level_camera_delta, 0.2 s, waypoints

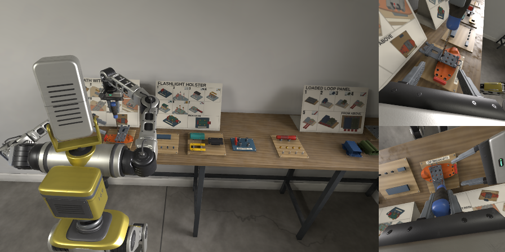R -387 718 1083, 0 100 0, -100 0 1, 29. L -461 829 1063, 79 57 21, 25 0 -97, 80. Base. Camera 916, 2 60 80, 100 -4 0

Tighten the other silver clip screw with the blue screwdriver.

R500503500500500500491 L500500500
